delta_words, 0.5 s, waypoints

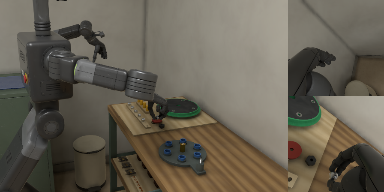R 77 573 1275, 4 100 1, 96 -4 27, 14, tips 15 32 124, 24 61 125, 6 60 125, -10 41 58, -21 41 52. L -263 444 1843, 0 100 0, -49 0 -87, 96, tips 15 12 123, 21 -106 124, 4 -106 125, -13 -107 122, -28 -104 102. Base. Camera 668, 1 35 94, 100 -3 0

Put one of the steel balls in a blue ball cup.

R right 76 down 4 near 102 cw 14 tipleft 1 close 14t500504499i499497499m500498499r500500500l500500500 L right 0 B500500500
